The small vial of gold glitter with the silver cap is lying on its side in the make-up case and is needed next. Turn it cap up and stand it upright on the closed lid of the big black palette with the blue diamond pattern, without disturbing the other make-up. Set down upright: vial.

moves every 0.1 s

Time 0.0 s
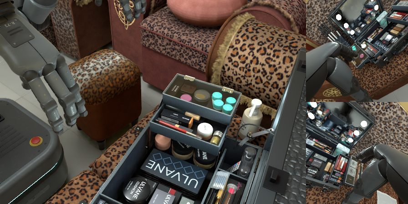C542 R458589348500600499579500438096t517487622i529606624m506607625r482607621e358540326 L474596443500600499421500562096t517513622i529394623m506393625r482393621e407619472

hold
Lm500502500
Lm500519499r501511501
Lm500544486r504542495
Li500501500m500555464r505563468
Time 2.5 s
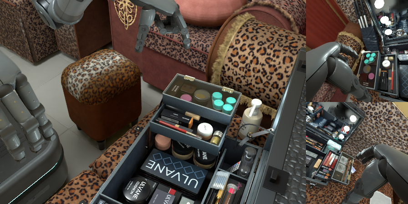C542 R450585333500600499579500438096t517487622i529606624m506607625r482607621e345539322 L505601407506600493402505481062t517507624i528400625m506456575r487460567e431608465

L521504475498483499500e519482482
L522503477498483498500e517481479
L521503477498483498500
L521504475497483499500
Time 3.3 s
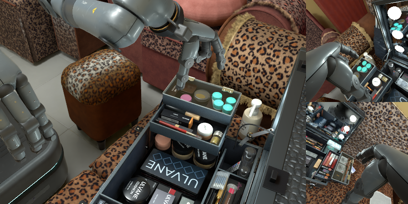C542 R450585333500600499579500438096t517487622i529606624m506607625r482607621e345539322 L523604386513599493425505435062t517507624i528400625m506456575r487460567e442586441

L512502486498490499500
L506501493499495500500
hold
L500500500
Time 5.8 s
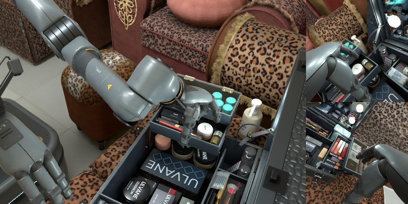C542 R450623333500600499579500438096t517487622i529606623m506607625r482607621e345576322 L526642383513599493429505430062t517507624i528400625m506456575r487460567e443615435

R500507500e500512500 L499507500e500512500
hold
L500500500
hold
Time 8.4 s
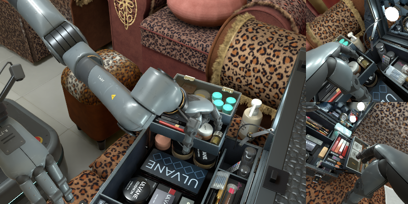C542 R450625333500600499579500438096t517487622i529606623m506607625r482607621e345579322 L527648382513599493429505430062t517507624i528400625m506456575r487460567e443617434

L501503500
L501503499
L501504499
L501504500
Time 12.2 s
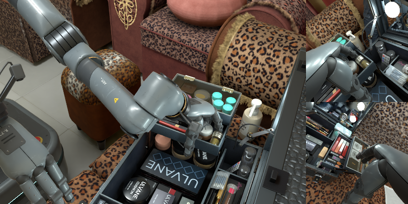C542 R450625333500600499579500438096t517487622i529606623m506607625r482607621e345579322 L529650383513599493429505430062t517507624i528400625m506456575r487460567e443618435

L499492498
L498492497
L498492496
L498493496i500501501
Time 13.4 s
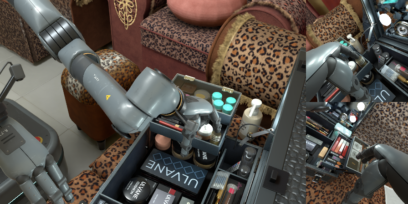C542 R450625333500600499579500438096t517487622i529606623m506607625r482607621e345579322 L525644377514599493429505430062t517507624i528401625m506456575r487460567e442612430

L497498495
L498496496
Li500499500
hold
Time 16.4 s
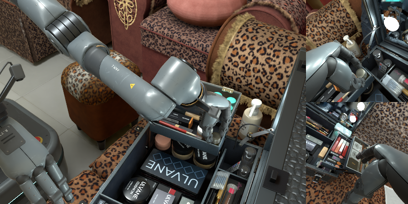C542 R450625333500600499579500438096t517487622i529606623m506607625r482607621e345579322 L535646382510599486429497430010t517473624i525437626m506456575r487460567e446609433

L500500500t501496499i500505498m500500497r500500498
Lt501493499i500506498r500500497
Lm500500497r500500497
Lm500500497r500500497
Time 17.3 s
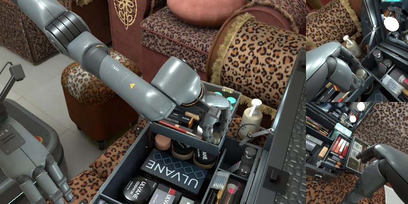C542 R450625333500600499579500438096t517487622i529606623m506607625r482607621e345579322 L535646382510599486429497430009t516473624i525438625m506456568r487459561e446609433

L501489502
L501482502
L500476501
L494475497
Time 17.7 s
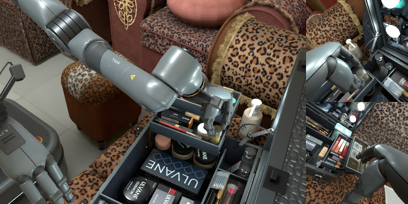C542 R450625333500600499579500438096t517487622i529606623m506607625r482607621e345579322 L536639383510599486429497430009t516473624i525438625m506456568r487459561e447608433

L487478493
L476488487
L468498483
L466506481
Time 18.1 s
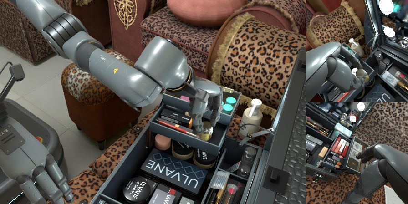C542 R450625333500600499579500438096t517487622i529606623m506607625r482607621e345579322 L526633378510598486429497430009t516473624i525438625m506456568r487459561e444611432

L467512482
L474523487
L483533493
L492539498
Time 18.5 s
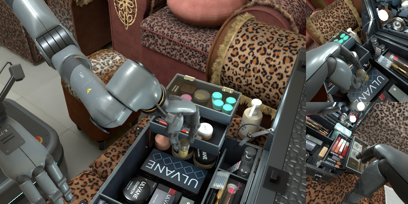C542 R450625333500600499579500438096t517487622i529606623m506607625r482607621e345579322 L515643373510598486429497430009t516473624i525438625m506456568r487459561e438619431

L496540500
L499535501
L499527501
L499519500
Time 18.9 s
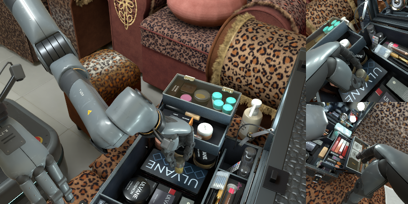C542 R450625333500600499579500438096t517487622i529606623m506607625r482607621e345579322 L514658373510598486429497430009t516473624i525438625m506456568r487459561e436624432

L500515500
L500508500
hold
hold
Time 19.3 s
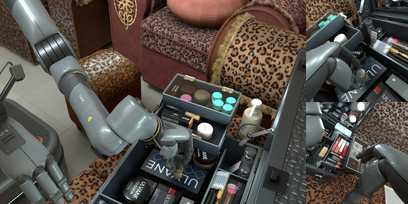C542 R450625333500600499579500438096t517487622i529606623m506607625r482607621e345579322 L514662373510598486429497430009t516473624i525438625m506456568r487459561e435625432

hold
hold
L500501500
L500502500
L500503500
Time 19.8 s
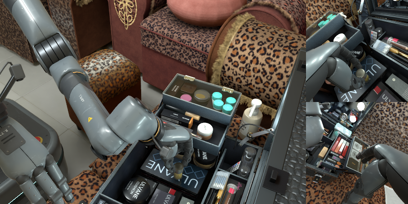C542 R450625333500600499579500438096t517487622i529606623m506607625r482607621e345579322 L514663372510598486429497430009t516473624i525438625m506456568r487459561e435625432

L500503500
L500503500
L500503501
L500500500
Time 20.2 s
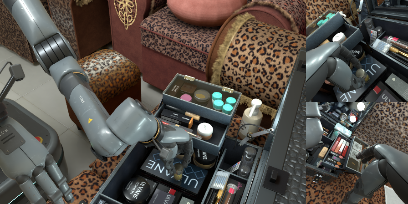C542 R450625333500600499579500438096t517487622i529606623m506607625r482607621e345579322 L514664373510598485429497430009t516473624i525438625m506456568r487459561e435625433

L500499500
hold
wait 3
Li499505499r500500499
Lt501498500i500502500
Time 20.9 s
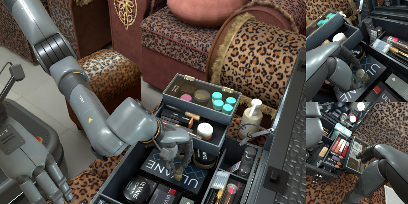C542 R450625333500600499579500438096t517487622i529606623m506607625r482607621e345579322 L514663373510598486429497430009t516473624i525438625m506456568r487459561e435625432

Lt500501500i500499500r500500501
Lr500500501
Lt500502500i500498500
Lt500503500i500498500
Lt500505500i500494500m500500501
Lt500503500m500500503r500500503
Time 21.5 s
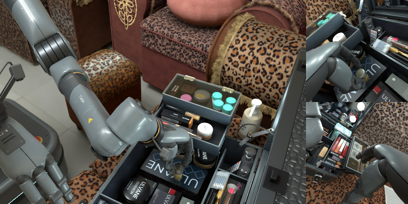C542 R450625333500600499579500438096t517487622i529606623m506607625r482607621e345579322 L514663373510598486429497430015t516477624i525434626m506456568r487459562e435625432

Lt501500500m500500505r500501504
hold
Lm500500503r500500502
Lm500500502
Lr500500501
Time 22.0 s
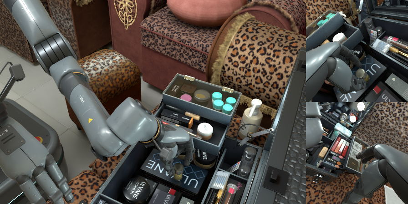C542 R450625333500600499579500438096t517487622i529606623m506607625r482607621e345579322 L514663373510598486429497430017t517477624i526430626m506456575r487460566e435625432

hold
hold
L500497500t499503500i500497500
L500493500t500509500i501492500
L500484500t500514500i501487500
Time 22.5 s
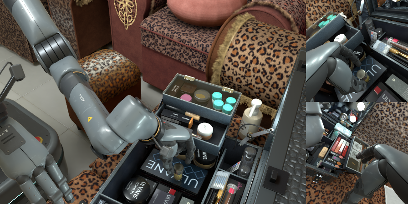C542 R450625333500600499579500438096t517487622i529606623m506607625r482607621e345579322 L514661373510598486429497430025t517482624i526425626m506456575r487460566e435625432

L500476499t500513499i501488499
L499466497
L496459497t500504500
L491455500i500499500
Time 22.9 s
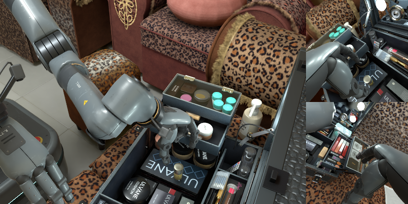C542 R450625333500600499579500438096t517487622i529606623m506607625r482607621e345579322 L512646372510598485429497430041t517493623i527415625m506456575r487460566e436622431

L487455504
L483458508
L481462510
L484473509e491502494
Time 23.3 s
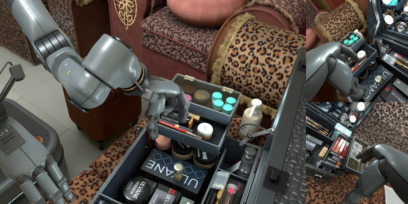C542 R450625333500600499579500438096t517487622i529606623m506607625r482607621e345579322 L505628375510598485429497430041t517493624i527415625m506456575r487460566e436622431

L490483506501500500500e486501489
L495493503e490500492
hold
hold
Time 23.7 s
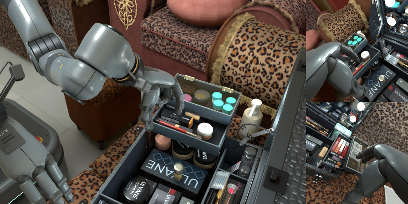C542 R450625333500600499579500438096t517487622i529606623m506607625r482607621e345579322 L503625377510598486429497430041t517493624i527415625m506456575r487460566e432622428

hold
hold
hold
hold
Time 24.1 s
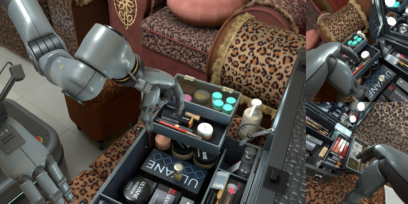C542 R450625333500600499579500438096t517487622i529606623m506607625r482607621e345579322 L503625377510598486429497430041t517493624i527415625m506456575r487460566e432622428

hold
hold
hold
hold
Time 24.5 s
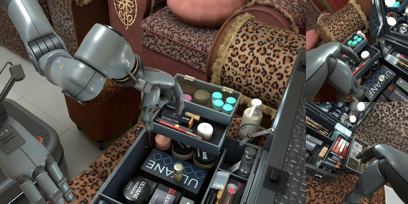C542 R450625333500600499579500438096t517487622i529606623m506607625r482607621e345579322 L503625377510598486429497430041t517493624i527415625m506456575r487460566e432622428

done
